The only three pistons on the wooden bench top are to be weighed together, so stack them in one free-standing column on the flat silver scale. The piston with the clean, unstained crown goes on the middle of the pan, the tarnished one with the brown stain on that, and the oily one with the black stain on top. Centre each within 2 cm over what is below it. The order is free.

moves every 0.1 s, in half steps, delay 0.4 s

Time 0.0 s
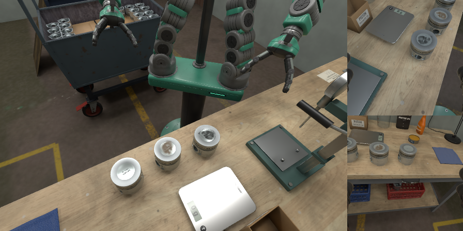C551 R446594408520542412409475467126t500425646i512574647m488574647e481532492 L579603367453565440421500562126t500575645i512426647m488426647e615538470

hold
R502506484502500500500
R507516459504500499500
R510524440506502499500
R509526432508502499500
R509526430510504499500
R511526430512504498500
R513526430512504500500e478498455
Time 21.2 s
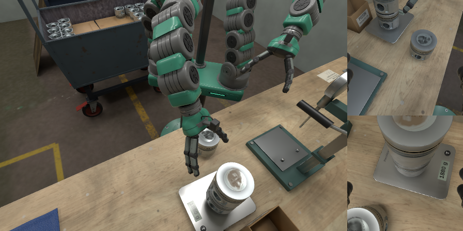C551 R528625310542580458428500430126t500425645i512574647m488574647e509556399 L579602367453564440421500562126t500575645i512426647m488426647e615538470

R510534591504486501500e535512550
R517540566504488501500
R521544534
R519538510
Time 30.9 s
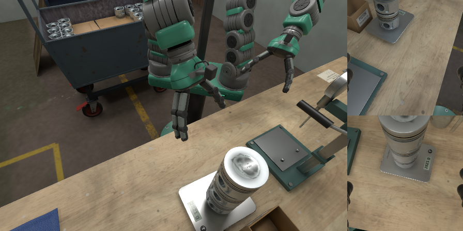C551 R519592315535584459425499433126t500425646i512574646m488574646e498534407 L579602367453564440421500562126t500575645i512426647m488426647e615538470

hold
hold
hold
hold
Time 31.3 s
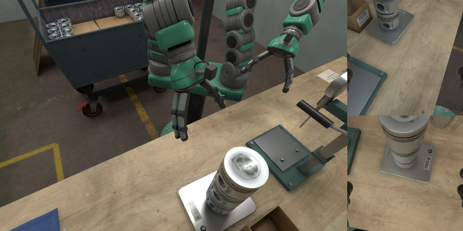C551 R519592315535584459425499433126t500425646i512574646m488574646e498534407 L579602367453564440421500562126t500575645i512426647m488426647e615538470

hold
hold
hold
hold
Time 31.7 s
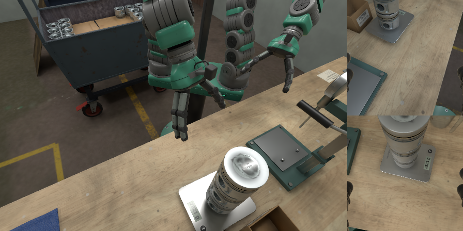C551 R519592315535584459425499433126t500425646i512574646m488574646e498534407 L579602367453564440421500562126t500575645i512426647m488426647e615538470

done
